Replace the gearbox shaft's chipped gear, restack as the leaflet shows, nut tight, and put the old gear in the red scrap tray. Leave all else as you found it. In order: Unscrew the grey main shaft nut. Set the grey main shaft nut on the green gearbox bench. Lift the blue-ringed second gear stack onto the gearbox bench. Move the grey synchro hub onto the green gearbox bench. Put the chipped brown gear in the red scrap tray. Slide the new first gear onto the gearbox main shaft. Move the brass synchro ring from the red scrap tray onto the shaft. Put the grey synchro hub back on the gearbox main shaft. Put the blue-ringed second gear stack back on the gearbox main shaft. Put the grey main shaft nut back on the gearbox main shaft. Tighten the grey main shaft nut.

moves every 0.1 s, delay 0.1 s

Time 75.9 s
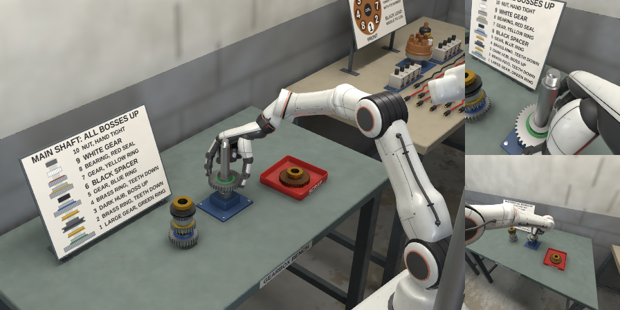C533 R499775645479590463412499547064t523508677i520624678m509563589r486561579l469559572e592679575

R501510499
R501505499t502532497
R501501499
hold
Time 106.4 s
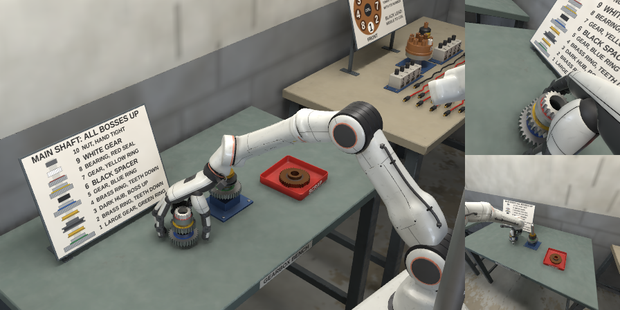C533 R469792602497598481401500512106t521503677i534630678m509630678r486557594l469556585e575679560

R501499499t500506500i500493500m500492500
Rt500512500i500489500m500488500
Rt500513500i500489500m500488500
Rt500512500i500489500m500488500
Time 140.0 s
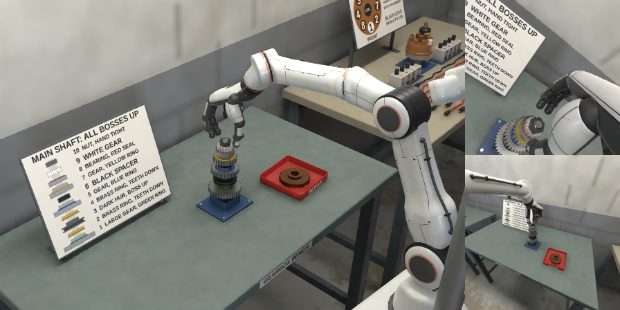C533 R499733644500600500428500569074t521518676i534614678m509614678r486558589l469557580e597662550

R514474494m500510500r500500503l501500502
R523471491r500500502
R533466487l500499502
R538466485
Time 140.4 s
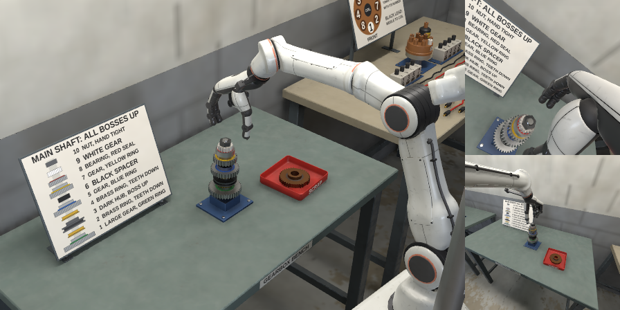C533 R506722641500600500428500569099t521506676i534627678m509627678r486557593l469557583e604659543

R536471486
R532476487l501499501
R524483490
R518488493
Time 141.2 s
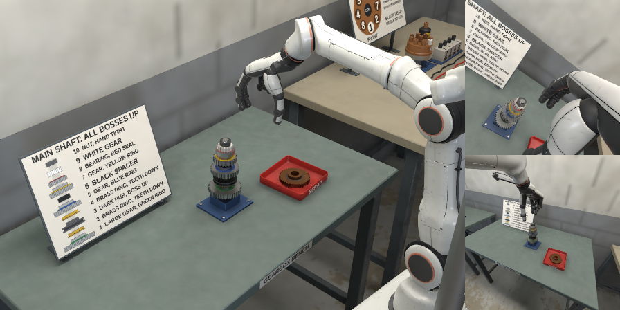C533 R523708634500600500428500569100t521506676i534627678m509627678r486557594l470555584e614655534

hold
hold
hold
hold
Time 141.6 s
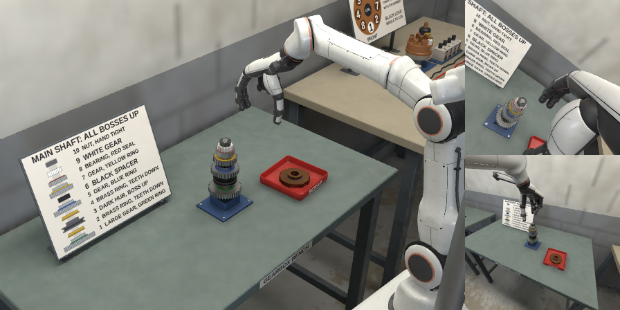C533 R523708634500600500428500569100t521506676i534627678m509627678r486557594l470555584e614655534

hold
hold
hold
hold
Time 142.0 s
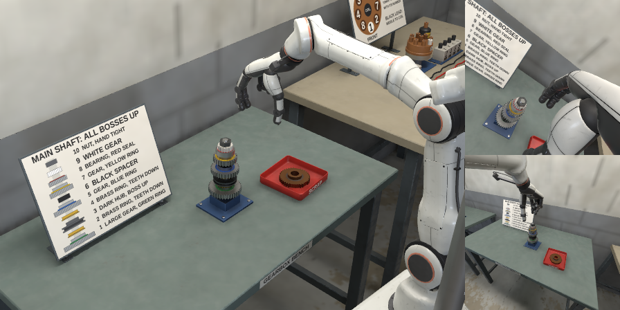C533 R523708634500600500428500569100t521506676i534627678m509627678r486557594l470555584e614655534

done
